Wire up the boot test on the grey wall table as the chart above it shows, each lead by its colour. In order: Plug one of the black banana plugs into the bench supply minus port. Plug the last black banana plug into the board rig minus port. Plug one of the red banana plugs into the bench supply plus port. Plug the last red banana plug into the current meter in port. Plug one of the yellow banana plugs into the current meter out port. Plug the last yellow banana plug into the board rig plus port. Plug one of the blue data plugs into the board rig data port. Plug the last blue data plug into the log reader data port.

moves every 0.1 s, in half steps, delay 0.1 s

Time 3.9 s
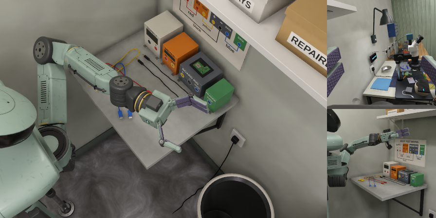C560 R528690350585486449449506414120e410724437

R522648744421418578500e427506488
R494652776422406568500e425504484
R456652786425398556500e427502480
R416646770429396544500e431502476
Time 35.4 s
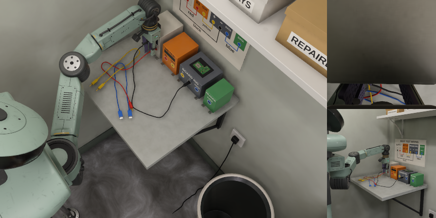C560 R495783492501600500564499423026e429740433

hold
R500494500
R498484498
R492472492
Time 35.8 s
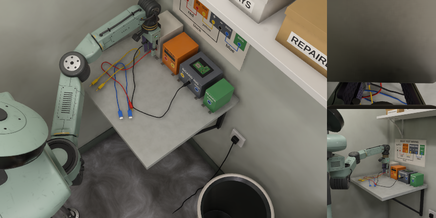C560 R495783492501600500564499423028e429740433

R483460485e480472491
R476458473502508500500
R472468458504522498500
R473486440506540498500
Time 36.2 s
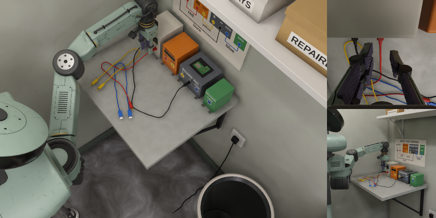C560 R491775487501600501561500420028e425735431

R477496421510560497500
R475498404514574497500e401496480
R474500396516582499500e401498474
R474500396516582501500e415504475
